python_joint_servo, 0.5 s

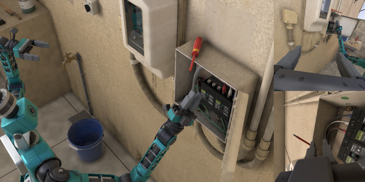R joints 57 24 5 86 -149 0 -119, 595 -411 1395, 57 -11 82, 74 -37 -56, 20. L joints 44 60 38 115 -62 88 4, 306 322 1320, 62 -78 -7, -78 -62 4, 94. Torso joints 164. Camera -58 -991 2277, 40 59 -70, 79 -61 -6
right.servo_j([0.995, 0.416, 0.081, 1.493, -2.607, -0.006, -2.074])
right.gripper.move(0.020)
left.servo_j([0.764, 1.046, 0.658, 2.014, -1.076, 1.544, 0.067])
left.gripper.move(0.094)
torso.move(0.164)

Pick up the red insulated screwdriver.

right.servo_j([0.976, 0.418, 0.083, 1.501, -2.591, -0.016, -2.085])
left.servo_j([0.745, 1.021, 0.682, 2.031, -1.085, 1.557, 0.067])
torso.move(0.215)
